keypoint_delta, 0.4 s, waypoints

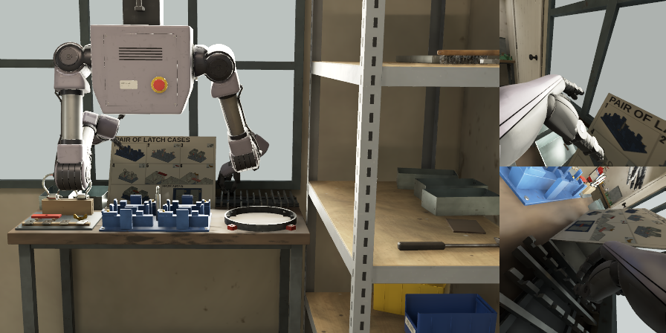R -80 533 2384, -6 94 34, -100 -3 -8, 10, tips 15 34 124, 22 60 125, 5 60 125, -11 40 66, -27 37 60. L -535 331 2292, 21 61 76, 88 22 -42, 96, tips 15 12 123, 26 -105 124, 5 -106 125, -16 -106 122, -40 -102 103. Base. Camera 589, 0 18 98, 100 -1 0

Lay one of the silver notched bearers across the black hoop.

R498527499499499499499499499t500500500i500499500m500500500r500500500l500500500 L500501500500500500500500500 B500500500
